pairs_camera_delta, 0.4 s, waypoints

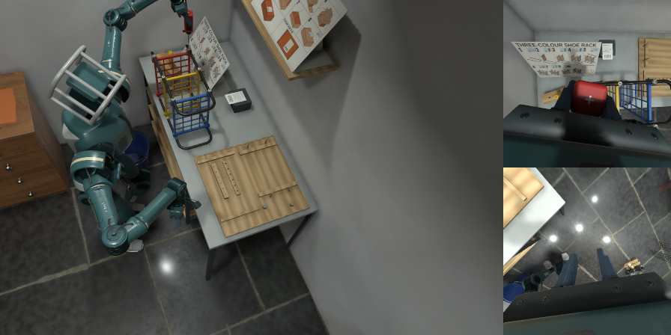R -310 222 1618, -9 71 70, -6 70 -71, 36. L -314 -747 1906, 28 40 87, 16 88 -45, 42. Base. Camera 1854, 14 -49 -86

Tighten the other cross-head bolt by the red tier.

R: position x=+0 y=+0 z=+0 | L: position x=-2 y=+4 z=+6 rotation rx=+0.0 ry=+0.0 rz=+0.0 grip=-10
